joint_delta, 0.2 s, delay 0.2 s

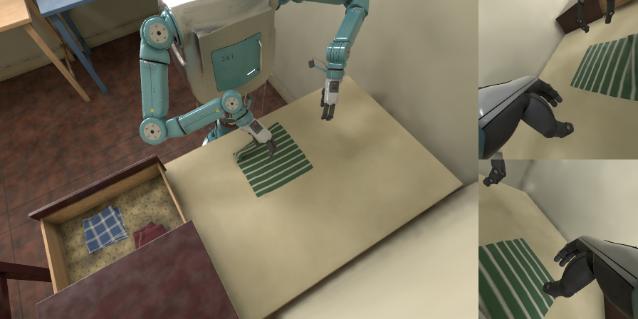R joints 40 32 -65 127 9 -82 57, 417 -56 148, 15 7 -99, 94 30 17, 48, tips 15 15 124, 21 78 125, 4 78 125. L joints 52 73 -70 130 46 -49 36, 392 240 150, 0 -1 -100, -86 51 0, 49, tips 15 -15 124, 21 -78 125, 4 -79 125. Torso joints 369. Base. Camera 820 -355 1005, -42 20 -89, 49 87 -3

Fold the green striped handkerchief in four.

R349452648485438420447499t500500500i500499501m500500500 L500500500499500500500500t500500500i500500500m500500500 B500500500
